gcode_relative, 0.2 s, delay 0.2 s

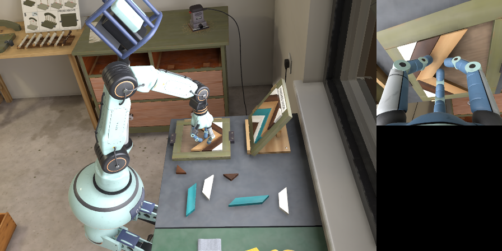R 299 243 44, 4 -2 -100, -87 49 -4, 24, tips 0 -23 146, 14 11 145, -14 11 145. Base. Camera 767 -947 1226, -31 69 -65, 94 32 -11

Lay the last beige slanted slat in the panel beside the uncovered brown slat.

G91 G1 X0.1 Y0.2 Z-1.8 A0.0 B0.0 C0.0 S8.6
